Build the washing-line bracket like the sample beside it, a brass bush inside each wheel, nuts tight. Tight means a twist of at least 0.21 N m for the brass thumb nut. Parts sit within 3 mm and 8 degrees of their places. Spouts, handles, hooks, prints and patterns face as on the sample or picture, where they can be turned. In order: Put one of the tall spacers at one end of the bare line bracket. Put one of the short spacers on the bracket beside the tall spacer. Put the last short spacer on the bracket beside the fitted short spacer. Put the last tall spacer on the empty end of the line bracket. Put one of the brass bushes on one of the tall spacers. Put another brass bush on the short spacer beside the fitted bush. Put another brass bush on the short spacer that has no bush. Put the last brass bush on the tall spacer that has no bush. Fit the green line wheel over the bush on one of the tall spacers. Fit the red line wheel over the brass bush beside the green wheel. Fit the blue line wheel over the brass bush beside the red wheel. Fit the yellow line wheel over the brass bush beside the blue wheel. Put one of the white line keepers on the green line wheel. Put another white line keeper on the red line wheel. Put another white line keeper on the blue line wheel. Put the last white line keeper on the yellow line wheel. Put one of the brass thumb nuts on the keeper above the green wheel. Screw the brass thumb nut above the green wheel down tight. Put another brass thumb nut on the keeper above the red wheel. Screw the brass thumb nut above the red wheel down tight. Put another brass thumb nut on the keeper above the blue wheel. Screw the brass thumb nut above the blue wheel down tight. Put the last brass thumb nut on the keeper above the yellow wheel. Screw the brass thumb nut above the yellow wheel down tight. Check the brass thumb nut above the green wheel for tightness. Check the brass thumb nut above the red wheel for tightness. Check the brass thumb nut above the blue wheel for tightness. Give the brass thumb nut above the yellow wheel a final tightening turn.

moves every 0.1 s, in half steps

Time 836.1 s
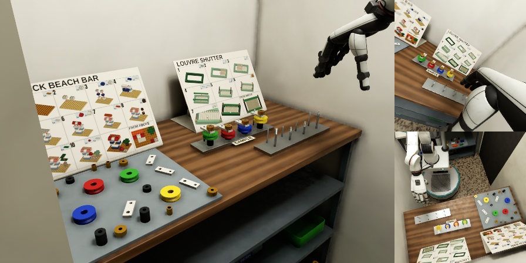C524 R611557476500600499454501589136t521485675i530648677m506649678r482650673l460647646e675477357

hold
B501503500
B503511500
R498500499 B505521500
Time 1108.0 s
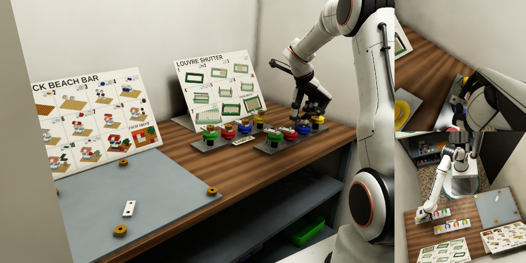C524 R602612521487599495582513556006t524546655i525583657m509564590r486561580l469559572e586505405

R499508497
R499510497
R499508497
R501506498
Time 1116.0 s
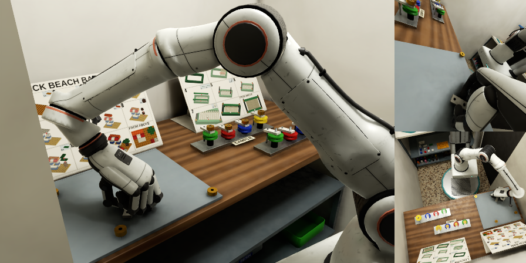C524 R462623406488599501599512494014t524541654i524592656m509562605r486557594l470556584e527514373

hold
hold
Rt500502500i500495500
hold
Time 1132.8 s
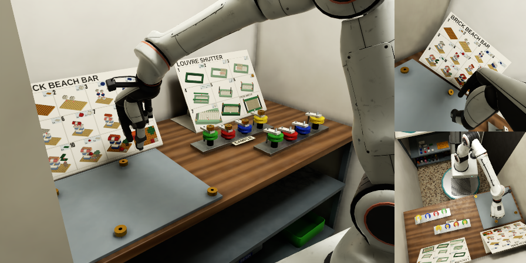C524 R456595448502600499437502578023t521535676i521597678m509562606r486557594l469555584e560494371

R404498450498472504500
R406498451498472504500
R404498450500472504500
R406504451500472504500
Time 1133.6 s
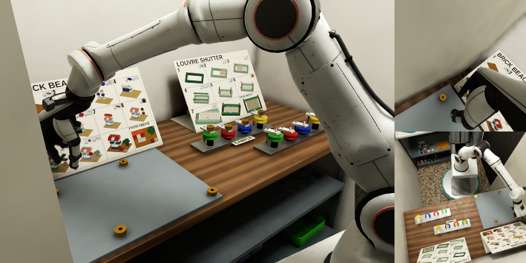C524 R414599426502600500410501544023t521535676i521597678m509562606r486557594l469555584e537507375

R442564468498488504500
R468558484
R487544494
R499522502
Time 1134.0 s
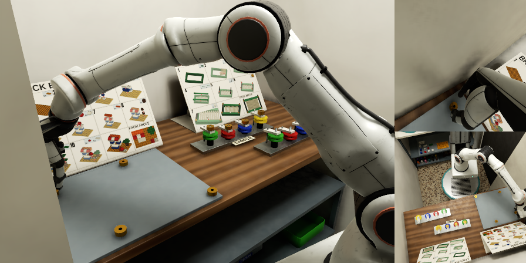C524 R406612421501600500408501539023t521535676i521597678m509562606r486557594l469555584e529513376

R502506501
R502498501501500503500
hold
hold
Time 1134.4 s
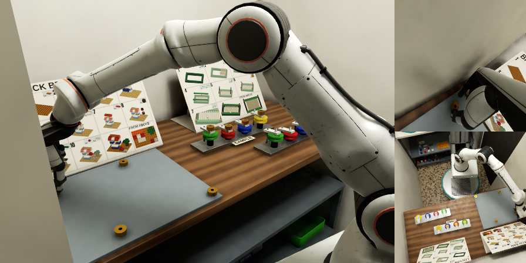C524 R405613421500600500408500539023t521535676i521597678m509562606r486557594l469555584e529513376

hold
hold
R504496502
R506496502
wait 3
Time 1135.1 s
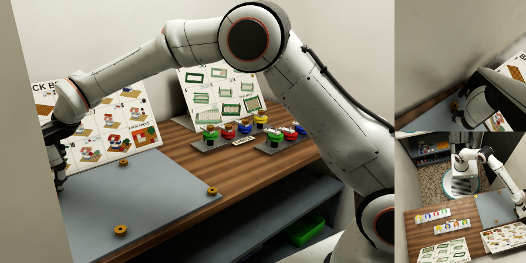C524 R406613421500600500408500539023t521535676i521597678m509562606r486557594l469555584e529513376

R504504500
R506512501
R506516501
R507516499
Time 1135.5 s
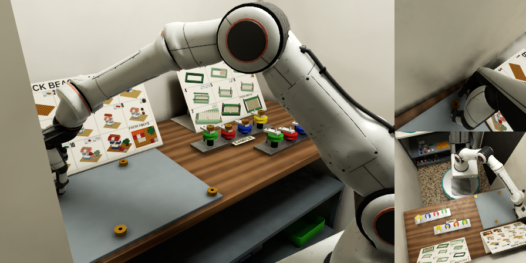C524 R406616422500600500408500539023t521535676i521597678m509562606r486557594l469555584e529514377

R505514498
R503510499
hold
hold
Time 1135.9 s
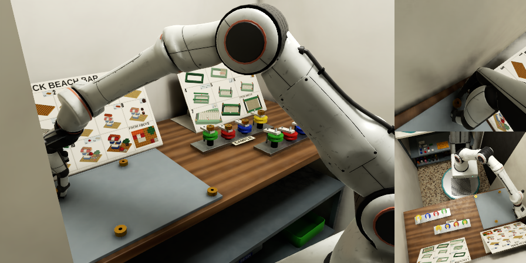C524 R407618422500600500408500539023t521535676i521597678m509562606r486557594l469555584e528514377

Rt500502500i500498500
Rt500504500i500496500
Ri500496500
Rt500503500i500495500
Rt500503500i500495500
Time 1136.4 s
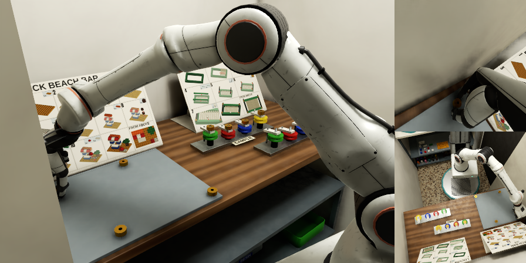C524 R407618422500600500408500539016t522540676i522592678m509562605r486557594l469555584e528514377

Rt500503500i500495500
Rt500503500i500495500
Rt499503500i500495500
Rt499503500i500495500
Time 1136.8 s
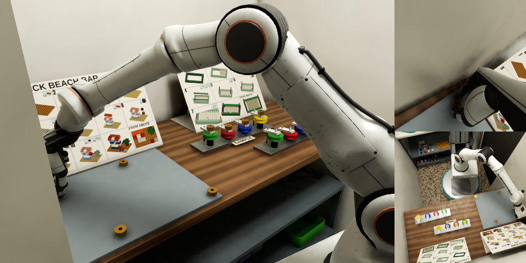C524 R407618422500600500408500539011t521542676i522587679m509562605r486557594l469555584e528514377

Rt500501500i500498499
Rt501504499i501495498m500500498r500500498l501500499
Rt501508498i501492497m500499495r500500496l501501496
Rt501510497i501491497r500500496
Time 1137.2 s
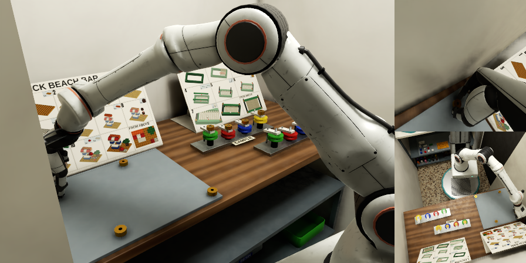C524 R407618422500600500408500539009t521543676i522586678m509561602r486557591l470556582e528514377

Rm500500495r500500496l501501496
Rm500500495r500500496l501501497
Rr500501496l501501497
Rm500500496r500501496l500501497
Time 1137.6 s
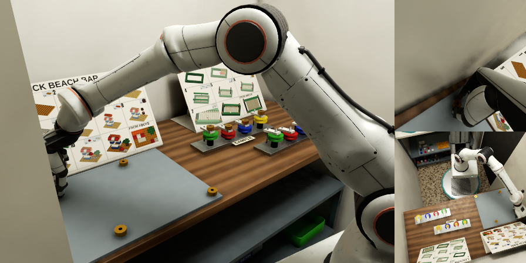C524 R407618422500600500408500539009t521543676i522585678m509562597r486557586l470557578e528514377

R502494501i501491498m500500496r500501496l500501497
R502484501
R504468500m500500496r500501496l500501497
R512444503500502500500
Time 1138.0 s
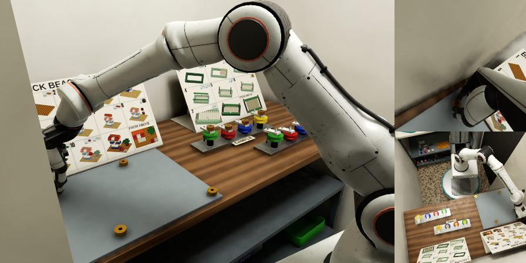C524 R407614422500600500408500539009t521543676i522586678m509562592r486558582l469559574e529513377

R523426508500506500500m500501497r499501497l500501498
R547422518500516500500
R570432526500528500500m500502498r499502499
R588446534500534500500
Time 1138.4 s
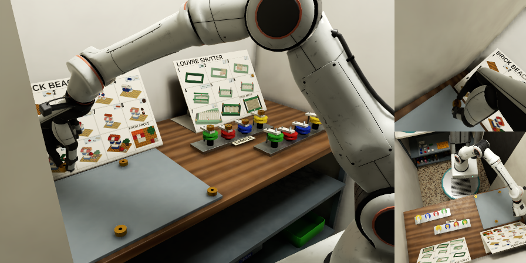C524 R418598426499600500415499553010t521543676i522586678m509564590r485560580l469559573e539505374

R594462539499534497500
R600480541499536497500
R602490542501536498500
R602494542501534498500
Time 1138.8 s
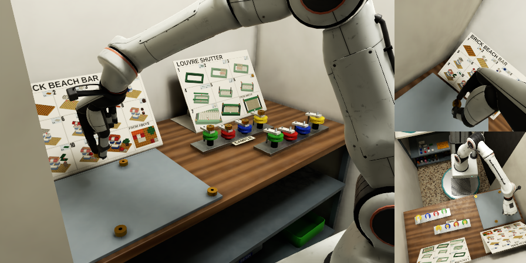C524 R440594436498600500433499574010t521543676i522586678m509564589r485560580l469559573e553496370

R602496542500534496500
R602500542500534496500
R603500540502534496500
R604500541501536498500
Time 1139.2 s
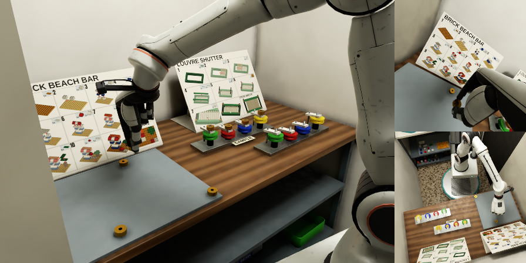C524 R462594445498600500454499589010t521543676i522586678m509564589r485560580l469559573e563492367

R605500543499536497500
R602500542500534496500
R604500543500536496500
R604500543501536498500
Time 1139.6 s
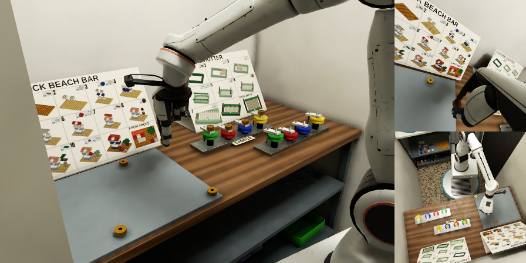C524 R484594454498600500479500598010t521543676i522586678m509564589r485560580l469559573e571490364

R604500543501536498500
R604500543500534496500
R605502543500536496500
R604500543501536498500
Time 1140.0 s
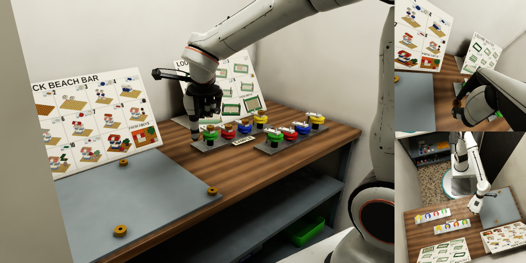C524 R506594463498600500506500600010t521543676i522586678m509564589r485560580l469559573e577489362

R604500543502536496500
R604500543500536496500
R602500542501536498500
R600500541501534498500
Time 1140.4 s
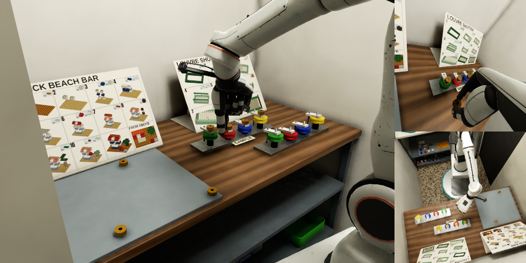C524 R527594473498600500532500595010t521543676i522586678m509564589r485560580l469559573e579489362

R602500542502534496500
R604500543500536496500
R602500542499536497500
R602500542501536498500
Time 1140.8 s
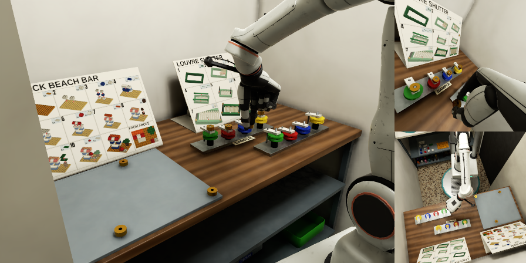C524 R550594482499600500556501583010t521543676i522586678m509564589r485560580l469559573e580489366

R600502541502534496500
R594502539502520496500
R585506535501508498500
R561510524
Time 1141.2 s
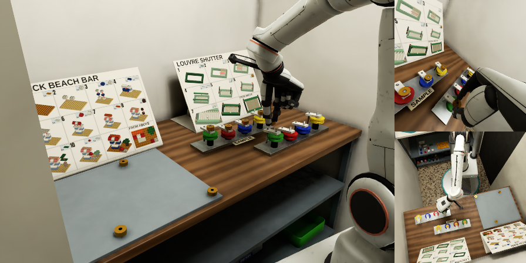C524 R569595490499600500566501575010t521543676i522586678m509564589r485560580l469559573e581490370

R536516513
R515512504
hold
R500498500
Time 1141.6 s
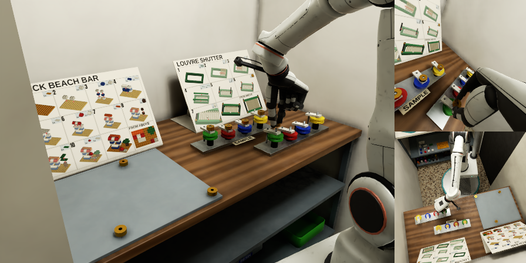C524 R572597491500600500566500575010t521543676i522586678m509564589r485560580l469559573e581490372

R500498500501500498500t502509498r500501499
hold
hold
hold
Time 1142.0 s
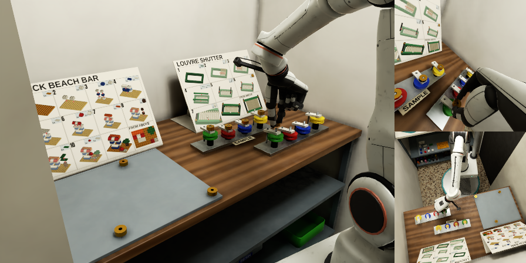C524 R572597491500600500566500575010t523543676i522585678m509564589r486561579l469559573e581490372

hold
R501500498
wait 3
R501500498
R503504499
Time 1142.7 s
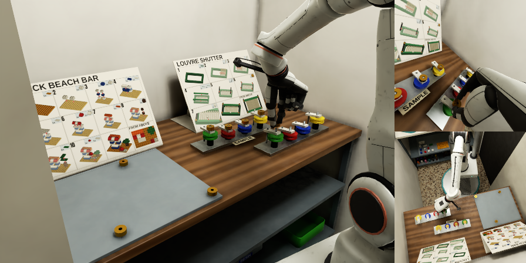C524 R572597491500600500566500575010t523543676i522585678m509564589r486561579l469559573e581490372

R502506501499500497500
R502506501
R500506500500500500500
hold
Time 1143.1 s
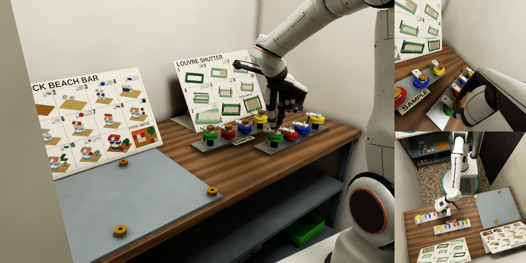C524 R572599492501600500566499575010t523543676i522585678m509564589r486561579l469559573e580491373

R501502498
R501502498
R501504498
R501506498t500509498
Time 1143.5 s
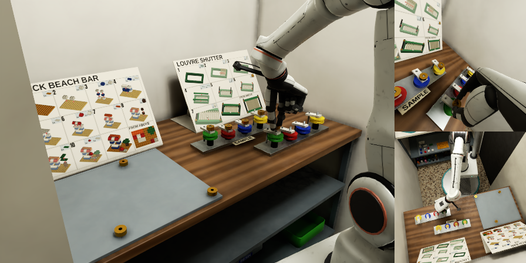C524 R572600491501600500566499575010t523543676i522585678m509564589r486561579l469559573e580491374

R501508498
R503506499
R501504498
hold
hold
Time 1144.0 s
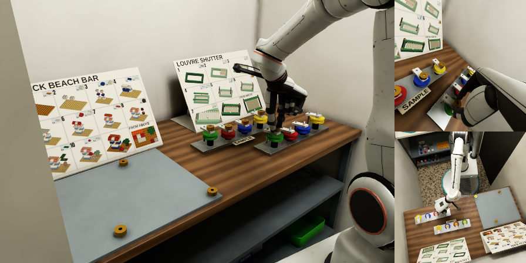C524 R572601492501600500566499575010t522543676i522586678m509564589r486561580l469559573e580491374

Rt501510498m500500501r500500501l500500501
Rt500500499i500501499m500500502r500499502l500499502
Rt499495500i500505500m500499504r500499503l501499503
Rt495496500i504504500m500499504r500499503l501499503
Rt488499500i511500500m500500503r500500503
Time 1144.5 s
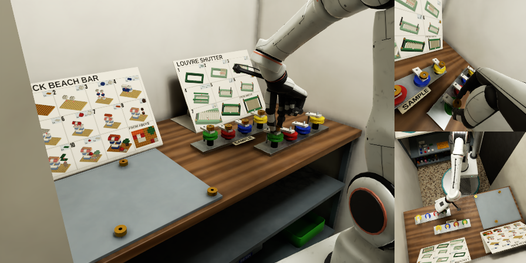C524 R572602491501600500566499575015t519540676i525590678m510563594r486559583l469558576e580491374

Rt484505500i516495500m500500503l501500502
Rt485508500i514492500r500500502
Rt493509500i506492500m500500502l500500502
Rt502510500i498490499r500499502
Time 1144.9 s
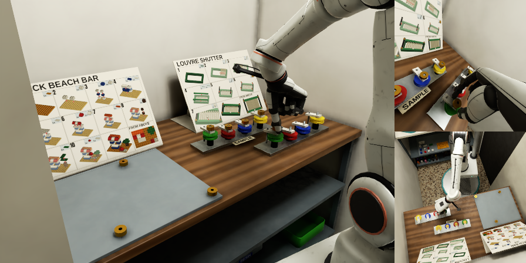C524 R572602491501600500566499575003t503548676i540581678m509563596r486559586l469558578e580491374

Rt508511499i494488497m500500502
Rt510507500i495491498l501500501
Rt509506499
Rt510505499i495493497r500500501
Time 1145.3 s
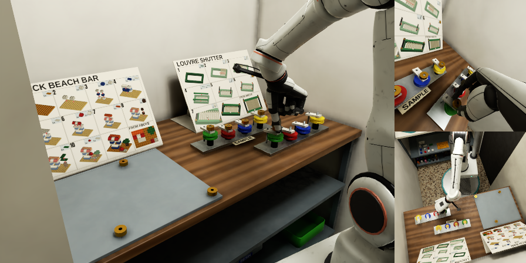C524 R572601491501600500566499575000t507550676i537579679m509563598r486559587l469558579e580491374

Rt511505498i494493496
Rt512506498i493493496
Rt513507498i493493497m500500501
R501498498t513508498i493492497
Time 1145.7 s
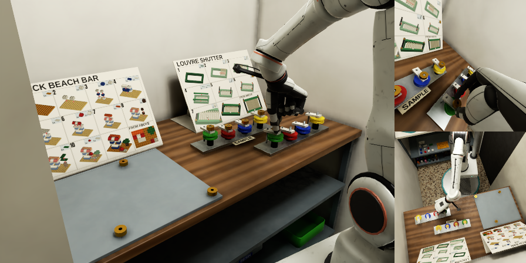C524 R572602492501600500566499575007t513545676i530584679m509563598r486559588l469558579e580491374

Rt513509497i494491496l500500501
Ri495489496
Rt506500499i496500499
Rt503498500i498502500
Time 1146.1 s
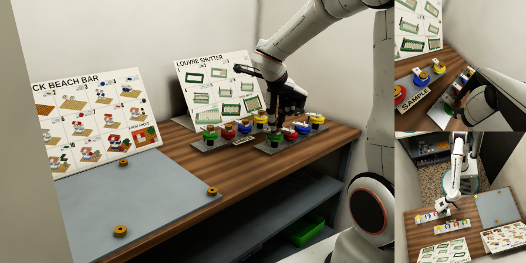C524 R572602491501600500566499575012t521542676i522587678m510563599r486559588l469558580e580491374

Rt502496500i499504500
Rt499497500i502503500
Rt492499500i509501500
Rt485504500i514496500
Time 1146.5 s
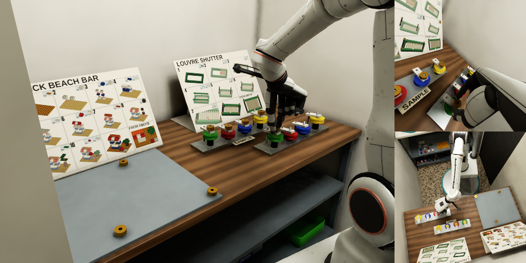C524 R572602491501600500566499575016t516539676i528590679m510563599r486559588l469558580e580491374

Rt483508500i515492500
Rt489509499i509492499
Rt499510499i502491498
Rt507511499i496490498
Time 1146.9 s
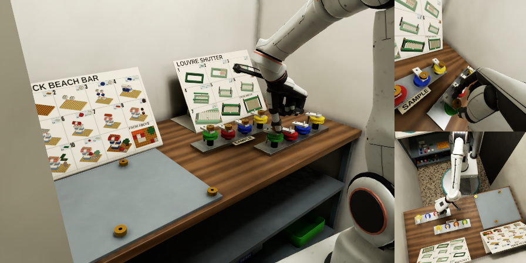C524 R572602491501600500566499575001t504550676i540580678m510563599r486559588l469558580e580491374

Rt509511499i494489497
Rt510507500i495491498
Ri495492497
Rt511506499i494493497
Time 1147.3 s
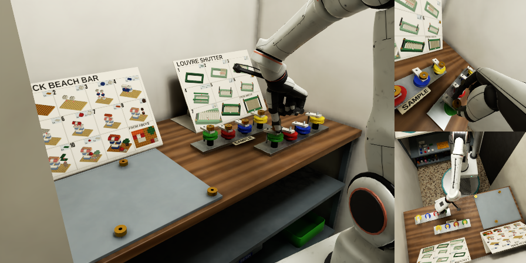C524 R572601492501600500566499575001t506549677i537580679m510563599r486559588l469558580e580491374

Rt512506498i493493496
Rt513506497i492493496
Rt514508497i493491496
Rt513509497i493490496
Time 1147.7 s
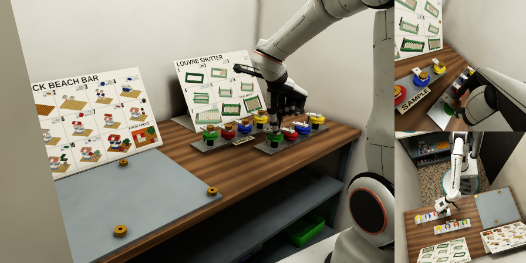C524 R572602491501600500566499575009t515544676i528585678m510563599r486559588l469558580e580491374

Rt511511497i495489496
Rt509511497i497489497
Rt503499500i498501500
Rt501496500i500504500
